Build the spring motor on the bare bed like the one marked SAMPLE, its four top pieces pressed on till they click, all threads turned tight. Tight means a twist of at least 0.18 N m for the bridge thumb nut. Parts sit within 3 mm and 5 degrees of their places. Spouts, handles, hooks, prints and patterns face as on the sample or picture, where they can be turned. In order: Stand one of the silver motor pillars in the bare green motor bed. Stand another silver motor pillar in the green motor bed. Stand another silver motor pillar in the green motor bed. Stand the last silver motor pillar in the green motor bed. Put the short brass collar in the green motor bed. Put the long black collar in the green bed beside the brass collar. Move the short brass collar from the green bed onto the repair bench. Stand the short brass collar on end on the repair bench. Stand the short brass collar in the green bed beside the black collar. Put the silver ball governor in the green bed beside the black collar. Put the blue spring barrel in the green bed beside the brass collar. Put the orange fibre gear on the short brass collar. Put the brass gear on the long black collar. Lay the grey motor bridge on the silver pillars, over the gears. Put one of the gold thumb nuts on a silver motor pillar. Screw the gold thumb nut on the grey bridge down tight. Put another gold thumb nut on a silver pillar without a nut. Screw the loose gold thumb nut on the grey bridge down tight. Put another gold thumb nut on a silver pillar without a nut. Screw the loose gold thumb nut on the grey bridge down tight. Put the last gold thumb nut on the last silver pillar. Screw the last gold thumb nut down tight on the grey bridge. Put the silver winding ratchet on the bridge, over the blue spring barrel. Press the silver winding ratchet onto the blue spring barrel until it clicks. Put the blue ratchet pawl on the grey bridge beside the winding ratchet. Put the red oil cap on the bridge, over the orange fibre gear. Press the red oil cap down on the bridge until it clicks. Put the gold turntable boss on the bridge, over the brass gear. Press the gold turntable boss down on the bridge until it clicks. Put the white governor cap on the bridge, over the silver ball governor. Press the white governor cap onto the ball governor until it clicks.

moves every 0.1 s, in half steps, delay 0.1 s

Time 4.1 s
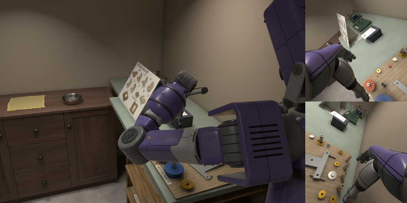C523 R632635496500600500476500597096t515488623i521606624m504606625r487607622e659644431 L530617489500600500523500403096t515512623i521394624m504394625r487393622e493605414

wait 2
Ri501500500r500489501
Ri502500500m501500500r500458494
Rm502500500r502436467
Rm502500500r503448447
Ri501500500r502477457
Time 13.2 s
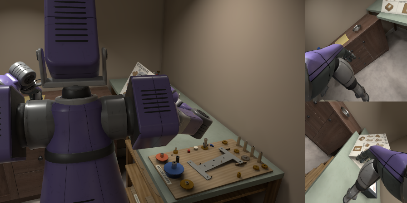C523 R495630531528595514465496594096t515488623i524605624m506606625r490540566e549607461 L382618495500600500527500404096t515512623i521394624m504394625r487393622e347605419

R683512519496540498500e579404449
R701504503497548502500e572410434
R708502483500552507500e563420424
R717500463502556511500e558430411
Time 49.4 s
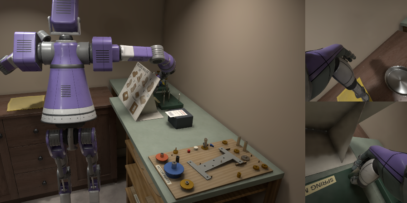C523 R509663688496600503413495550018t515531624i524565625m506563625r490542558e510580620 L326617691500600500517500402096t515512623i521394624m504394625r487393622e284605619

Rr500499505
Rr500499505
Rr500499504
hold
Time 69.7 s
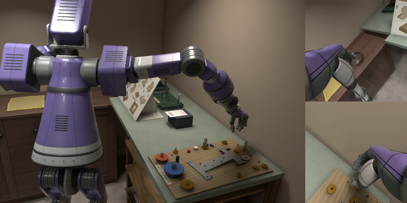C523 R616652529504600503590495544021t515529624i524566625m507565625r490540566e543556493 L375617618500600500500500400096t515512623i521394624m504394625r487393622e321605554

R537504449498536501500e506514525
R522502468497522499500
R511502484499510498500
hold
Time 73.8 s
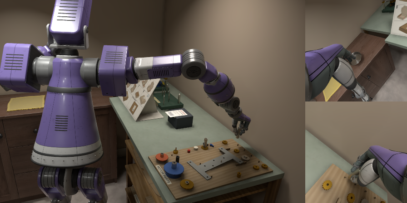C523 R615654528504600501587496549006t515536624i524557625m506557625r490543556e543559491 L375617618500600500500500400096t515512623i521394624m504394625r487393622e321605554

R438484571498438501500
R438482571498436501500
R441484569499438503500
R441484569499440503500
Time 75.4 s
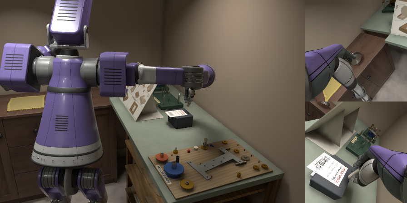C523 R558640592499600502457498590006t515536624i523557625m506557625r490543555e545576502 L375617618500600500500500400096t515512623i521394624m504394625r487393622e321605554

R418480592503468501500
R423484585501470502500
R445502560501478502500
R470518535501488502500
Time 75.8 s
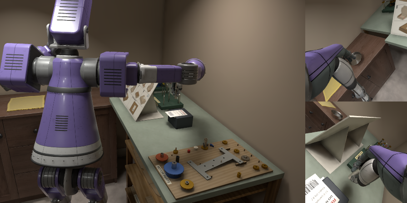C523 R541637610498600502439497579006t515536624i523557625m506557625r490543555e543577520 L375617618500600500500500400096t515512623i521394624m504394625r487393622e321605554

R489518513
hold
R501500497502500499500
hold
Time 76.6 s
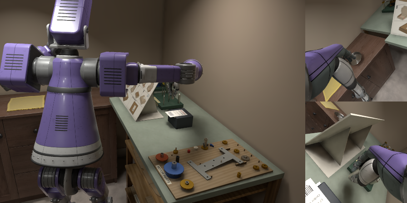C523 R539639613497600503436496577006t515536624i523557625m506557625r490543555e541579525 L375617618500600500500500400096t515512623i521394624m504394625r487393622e321605554

R499502506 B538515502
B548519502
B550520502
B546518501
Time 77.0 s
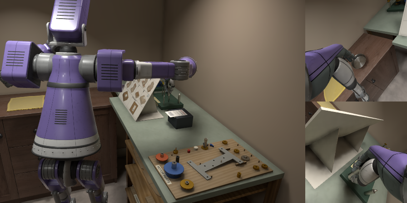C523 R532640630497600503435496576006t515536624i523557625m506557625r490543555e536579539 L368618634500600500500500400096t515512623i521394624m504394625r487393622e316605566

Rt499512496 B534513501
B518506500
hold
hold
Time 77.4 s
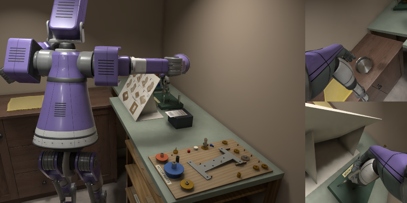C523 R527640643498600503435496576006t514536624i523557625m506557625r490543555e530579554 L363618647500600499501499400096t515512623i521394624m504394625r487393622e310605581

hold
hold
hold
hold
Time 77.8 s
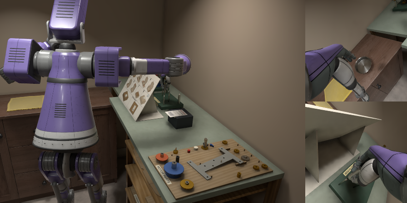C523 R528639641497600503435496576006t514536624i523557625m506557625r490543555e530579554 L364617645500600500501500400096t515512623i521394624m504394625r487393622e310605581

hold
R501508497
R501516497
R501516497
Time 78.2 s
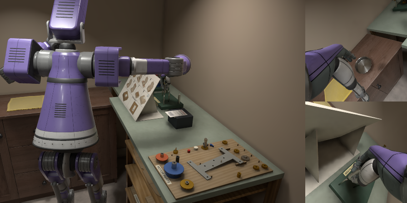C523 R528640641497600503435496576006t514536624i523557625m506557625r490543555e530579554 L364617645500600500501500400096t515512623i521394624m504394625r487393622e310605581

R500510500
R499506498
hold
hold
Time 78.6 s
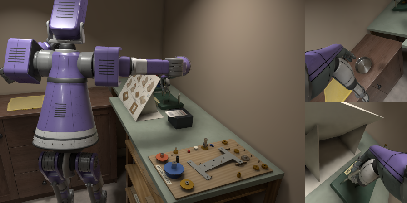C523 R528643641497600503435496576006t514536624i523557625m506557625r490543555e530580554 L364617645500600500501500400096t515512623i521394624m504394625r487393622e310605581

hold
R500500500
R498502501
R498506501
R498510501499500498500
R500512500
R500512500t501512496i499495498
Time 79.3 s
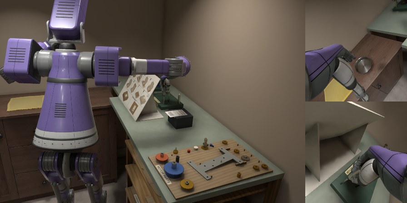C523 R527644641498600503435496576006t514536624i523557625m506557625r490543555e530580554 L364617645500600500501500400096t515512623i521394624m504394625r487393622e310605581

hold
hold
R500500500
hold
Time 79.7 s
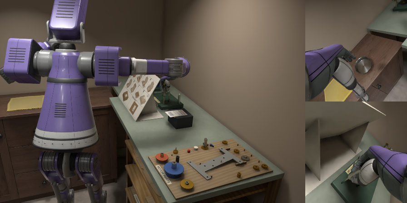C523 R527646641498600503435497576006t514535624i523557625m506557625r490543555e530581554 L364617645500600500501500400096t515512623i521394624m504394625r487393622e310605581

hold
R500512500
R500528500
R499540498
R500544500
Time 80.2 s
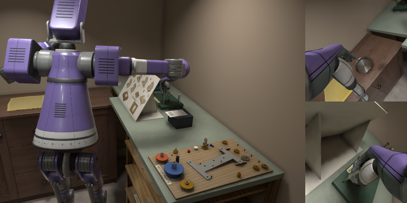C523 R527649641498600503435497576006t514535624i523557625m506557625r490543555e530581555 L364617645500600500501500400096t515512623i521394624m504394625r487393622e310605581

R500546500
R500546500
R500542500
R500538500
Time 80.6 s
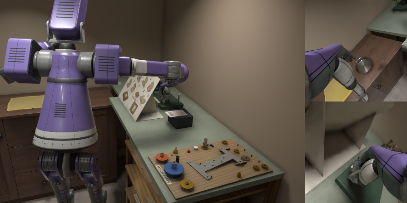C523 R527659641498600503435497576006t514535624i523557625m506557625r490543555e528585557 L364617645500600500501500400096t515512623i521394624m504394625r487393622e310605581

R500526500
hold
hold
Rt502511496i499496499
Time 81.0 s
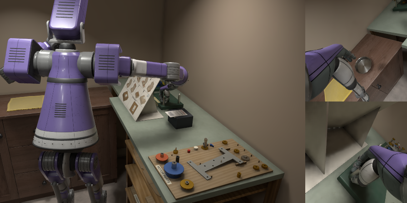C523 R527663641498600503435497576006t514535624i523557625m506557625r490543555e527588559 L364617645500600500501500400096t515512623i521394624m504394625r487393622e310605581

Rt501505499i500498500m500497499
Rt499500500i500501500m500501500
Rt499499500
Rt499499500i500502500m500502500
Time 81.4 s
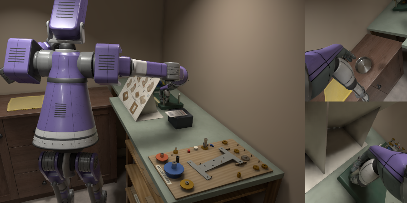C523 R527663641498600503435497576008t515534624i524558625m506557625r490543555e527588559 L364617645500600500501500400096t515512623i521394624m504394625r487393622e310605581

Rt500498500i500502500m500502500
Rt500496500i500504500m500504500
Rt501496500i500505500m500506500r500498505
Rr500497506
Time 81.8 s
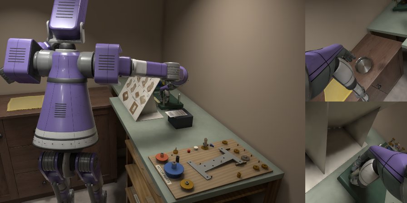C523 R527663641498600503435497576013t514532624i524560625m506560625r490543555e527588559 L364617645500600500501500400096t515512623i521394624m504394625r487393622e310605581

Rm500502500r500497507
Rr500499506
hold
Rr500501503
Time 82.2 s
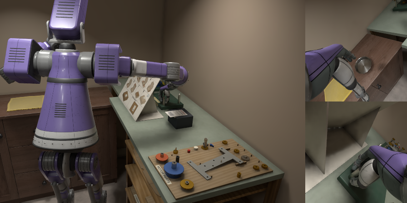C523 R527663641498600503435497576020t515529624i524564625m506565625r490539564e527588559 L364617645500600500501500400096t515512623i521394624m504394625r487393622e310605581

hold
hold
R500478500
R501450497
R507414489
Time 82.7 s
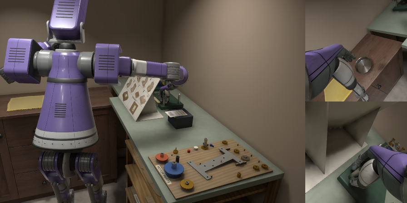C523 R527663641498600503435497576020t515529624i524564625m506564625r490540566e528587558 L364617645500600500501500400096t515512623i521394624m504394625r487393622e310605581

R517400471500504500500
R537418438500522500500
R553454407498540501500
R565486385499550503500
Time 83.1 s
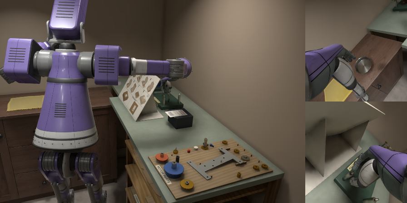C523 R531644635499600503440497580020t515529624i524564625m506564625r490540566e532579547 L364617645500600500501500400096t515512623i521394624m504394625r487393622e310605581

R568504381501550502500e506472372
R568512378500548500500
R565514380500546500500
R567514379498546501500
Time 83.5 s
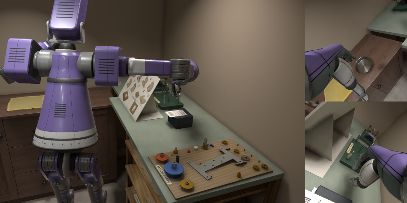C523 R545643611499600504471496596020t515529624i524564625m506564625r490540566e534573520 L364618645500600500501500400096t515512623i521394624m504394625r487393622e310605581

R570514377498548501500
R570512380500548500500
R570512377500548500500
R568512378500548500500
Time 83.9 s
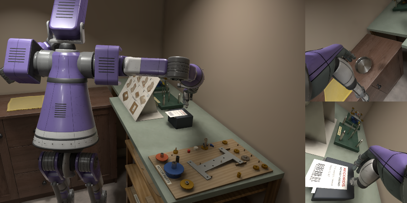C523 R557646589500600503500497600020t515529624i524564625m506564625r490540566e529567502 L364617645500600500501500400096t515512623i521394624m504394625r487393622e310605581

R568512381500548500500
R568512381498546501500
R570512380498546501500
R568514378499548498500
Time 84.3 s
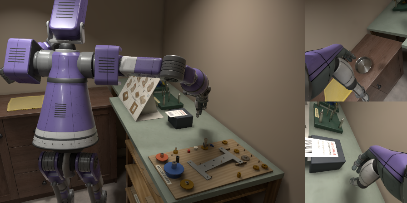C523 R573649562501600504538496593020t515529624i524564625m506564625r490540566e523564489 L364617645500600500501500400096t515512623i521394624m504394625r487393622e310605581

R567514379499548498500
R568512381500548500500
R568512381498548501500
R568512378497548499500
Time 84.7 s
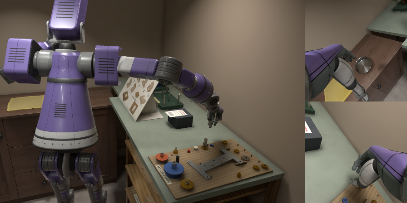C523 R587651537502600503566496575020t515529624i524564625m506564625r490540566e519565482 L364617645500600500501500400096t515512623i521394624m504394625r487393622e310605581

R567512384499546498500
R567512384499544498500e506520506
R562514394499542498500e512524512
R544522426497530499500
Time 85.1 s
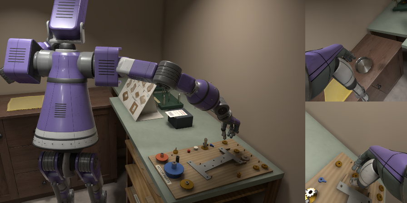C523 R601654512503600502587497549020t515529624i524564625m506564625r490540566e518569481 L364617645500600500501500400096t515512623i521394624m504394625r487393622e310605581

R526528458499518498500
R512522485
hold
R498502501498500501500
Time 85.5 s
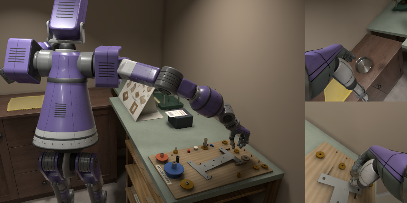C523 R607658501503600501594496535020t515529624i524564625m506564625r490540566e520575483 L364617645500600500501500400096t515512623i521394624m504394625r487393622e310605581

R498500501
hold
B500500499
B500499489
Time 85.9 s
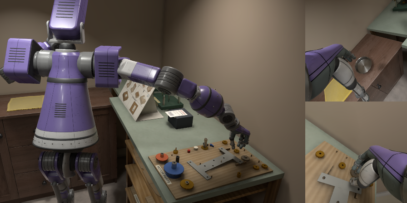C523 R607658501503600501594497535020t515529624i524564625m506564625r490540566e520575483 L364617645500600500501500400096t515512623i521394624m504394625r487393622e310605581

B500498471
B500498454
B500498446
B499498450
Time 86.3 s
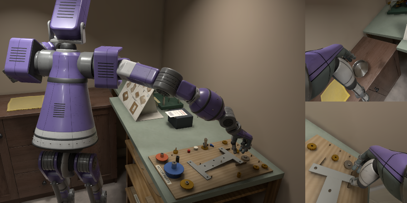C523 R606658488503600500596497528020t515529624i524564625m506564625r490540566e518575476 L373617648500600500494500400096t515512623i521394624m504394625r487393622e315605587

B500498465
B500499484
hold
hold
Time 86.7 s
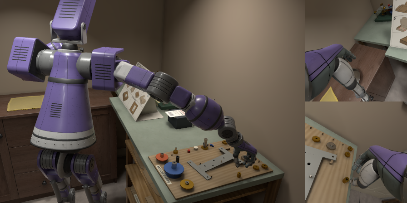C523 R602659466503600500598497518020t515529624i524564625m506564625r490540566e513575464 L388617651500600500483500401096t515512623i521394624m504394625r487393622e324605597

hold
hold
hold
hold
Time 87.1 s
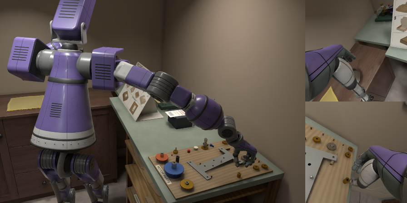C523 R602658467503600500598497518020t515529624i524564625m506564625r490540566e513575464 L387617651500600500483500401096t515512623i521394624m504394625r487393622e323605597

R496510498
R493518497501500497500
R493514497
hold
hold
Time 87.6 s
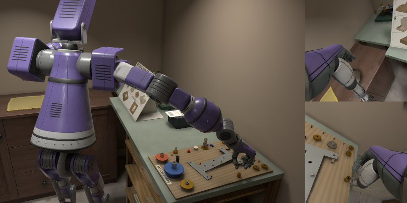C523 R601661467504600501598496518020t515529624i524564625m506564625r490540566e512577464 L387617651500600500483500401096t515512623i521394624m504394625r487393622e323605597

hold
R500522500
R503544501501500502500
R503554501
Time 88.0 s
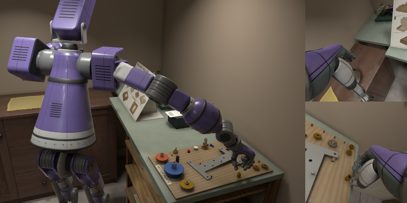C523 R601664467504600501598496518020t515529624i524564625m506564625r490540566e512578464 L387617651500600500483500401096t515512623i521394624m504394625r487393622e323605597

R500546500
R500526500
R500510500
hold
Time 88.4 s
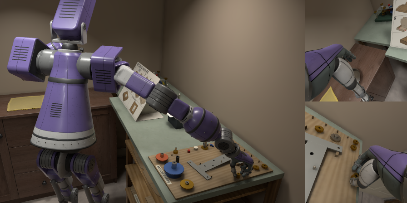C523 R601671467503600501598497518020t515529624i524564625m506564625r490540566e513587465 L387617651500600500483500401096t515512623i521394624m504394625r487393622e323605597

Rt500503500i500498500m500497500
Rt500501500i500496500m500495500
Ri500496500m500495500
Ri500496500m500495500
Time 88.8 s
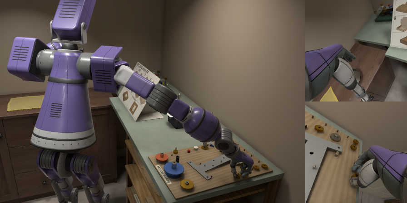C523 R601672467503600501598497518016t515530624i524562625m506561625r490540566e513587466 L387617651500600500483500401096t515512623i521394624m504394625r487393622e323605597

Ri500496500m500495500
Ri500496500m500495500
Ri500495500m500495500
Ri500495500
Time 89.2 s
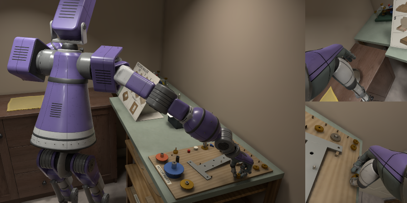C523 R601672467503600501598497518012t515529625i524557625m506556626r490540566e513587466 L387617651500600500483500401096t515512623i521394624m504394625r487393622e323605597

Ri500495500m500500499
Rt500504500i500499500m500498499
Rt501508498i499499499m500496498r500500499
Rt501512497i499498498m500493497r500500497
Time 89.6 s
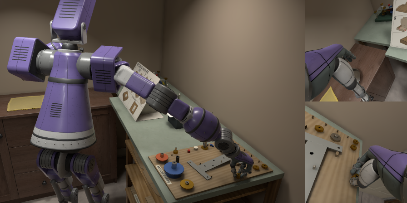C523 R601672467503600501598497518009t515529625i524553625m506555626r490540566e513587466 L387617651500600500483500401096t515512623i521394624m504394625r487393622e323605597

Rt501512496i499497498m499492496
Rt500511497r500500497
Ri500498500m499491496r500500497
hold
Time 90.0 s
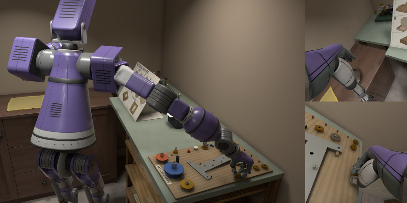C523 R601672467503600501598497518005t516532624i523550623m506555626r490540562e513587466 L387617651500600500483500401096t515512623i521394624m504394625r487393622e323605597

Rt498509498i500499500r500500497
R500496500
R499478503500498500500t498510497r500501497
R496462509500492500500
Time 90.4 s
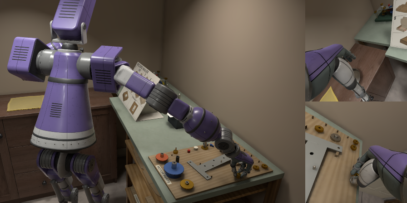C523 R601671467503600501598497518005t516532624i523549624m506555626r490540559e513587466 L387617651500600500483500401096t515512623i521394624m504394625r487393622e323605597

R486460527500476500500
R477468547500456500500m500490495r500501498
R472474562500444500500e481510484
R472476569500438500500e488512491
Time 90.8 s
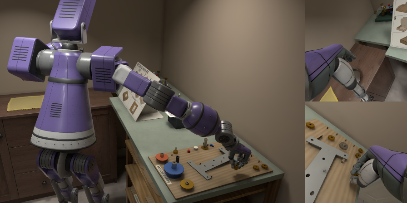C523 R598663474503600501592497538005t516532624i523549624m507555626r490542557e510583462 L387617651500600500483500401096t515512623i521394624m504394625r487393622e323605597

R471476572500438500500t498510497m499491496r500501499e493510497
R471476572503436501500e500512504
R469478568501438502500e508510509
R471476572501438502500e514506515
